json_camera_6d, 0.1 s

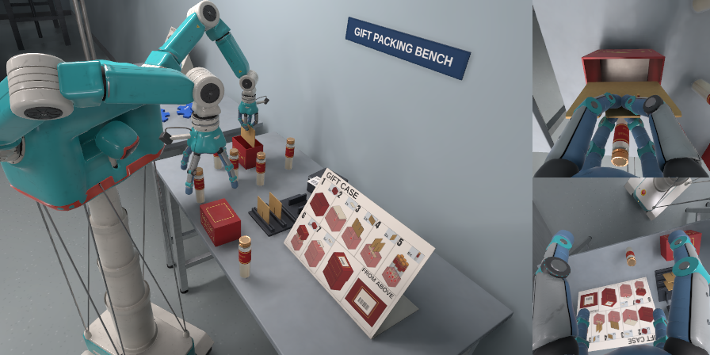R -136 -7 900, -4 83 56, 48 -47 74, 126, tips 0 -73 123, 72 0 123, 0 72 123, -72 0 123. L -80 -220 1659, -5 79 61, 97 19 -17, 4, tips 0 8 123, 8 0 123, 0 -9 123, -9 0 123. Base. Camera 916, 4 -83 -56
{"right": {"position": [-0.136, -0.007, 0.900], "rotation": [-0.876, -0.296, 0.381, 0.481, -0.473, 0.738], "gripper": 0.126, "thumb": [0.000, -0.073, 0.123], "index": [0.072, 0.000, 0.123], "middle": [0.000, 0.072, 0.123], "ring": [-0.072, 0.000, 0.123]}, "left": {"position": [-0.080, -0.220, 1.659], "rotation": [0.254, -0.576, 0.777, 0.966, 0.194, -0.172], "gripper": 0.004, "thumb": [0.000, 0.008, 0.123], "index": [0.008, 0.000, 0.123], "middle": [0.000, -0.009, 0.123], "ring": [-0.009, 0.000, 0.123]}, "base": [0.000, 0.000, 0.000]}

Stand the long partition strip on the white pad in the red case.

{"right": {"position": [-0.137, -0.007, 0.900], "rotation": [-0.876, -0.295, 0.382, 0.481, -0.473, 0.738], "gripper": 0.126, "thumb": [0.000, -0.073, 0.123], "index": [0.072, 0.000, 0.123], "middle": [0.000, 0.072, 0.123], "ring": [-0.072, 0.000, 0.123]}, "left": {"position": [-0.082, -0.211, 1.668], "rotation": [0.252, -0.560, 0.789, 0.967, 0.174, -0.186], "gripper": 0.000, "thumb": [0.000, 0.004, 0.120], "index": [-0.002, 0.001, 0.118], "middle": [0.001, -0.002, 0.120], "ring": [-0.001, 0.001, 0.119]}, "base": [0.000, 0.000, 0.000]}
